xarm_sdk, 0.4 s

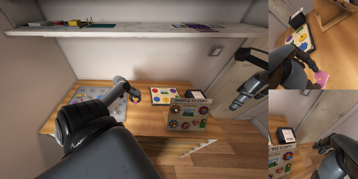R 505 13 389, 0 0 -100, 100 0 0, 96, tips 17 -13 122, 29 106 123, 6 107 125, -18 107 121. L 368 420 64, 0 0 -100, -89 46 0, 14, tips 15 -26 123, 25 -67 125, 6 -45 63, -14 -43 56. Base. Head 54 44. Camera 99 66 624, 42 58 -70, 81 -59 0
right.set_servo_cartesian([505.4, 13.0, 389.4, 180.0, 0.0, 90.0])
right.set_gripper_position(850)
right.move_thumb(16.8, -12.7, 121.9)
right.move_index(29.1, 106.0, 123.5)
right.move_middle(5.6, 107.0, 124.6)
right.move_ring(-18.0, 106.8, 121.1)
left.set_servo_cartesian([368.1, 419.8, 64.1, 180.0, -0.1, -117.4])
left.set_gripper_position(120)
left.move_thumb(14.9, -25.8, 123.3)
left.move_index(25.3, -66.6, 125.0)
left.move_middle(5.6, -45.2, 63.0)
left.move_ring(-13.5, -42.5, 56.4)
base.move(0.0, 0.0, 0.0)
head.move(53.9, 44.4)

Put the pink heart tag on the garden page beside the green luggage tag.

right.set_servo_cartesian([505.3, 13.0, 389.6, 180.0, 0.0, 90.0])
left.set_servo_cartesian([464.3, 380.9, 64.4, 180.5, -0.2, -116.9])
left.set_gripper_position(0)
left.move_thumb(17.1, -36.0, 120.9)
left.move_index(24.3, -55.9, 121.6)
left.move_middle(5.6, -45.2, 62.9)
left.move_ring(-13.4, -42.6, 56.3)
base.move(0.0, 0.1, 0.0)
